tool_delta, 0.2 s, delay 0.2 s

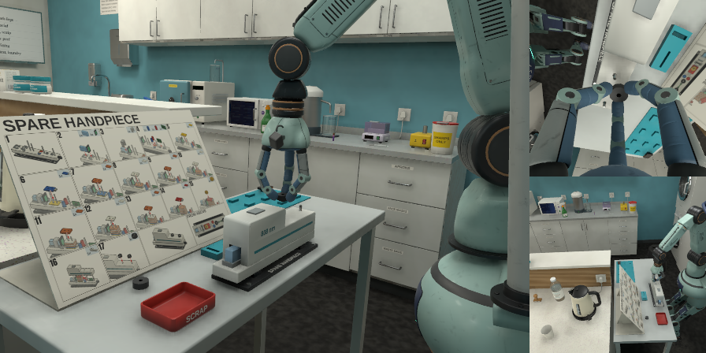R 46 206 789, 0 100 2, -72 -1 70, 20, tips 0 -17 146, 16 9 146, -16 9 146. Base. Camera 327, 1 22 98, 100 -4 0

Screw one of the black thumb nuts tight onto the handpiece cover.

R503492497501500509485t500509496i489495495m512492494
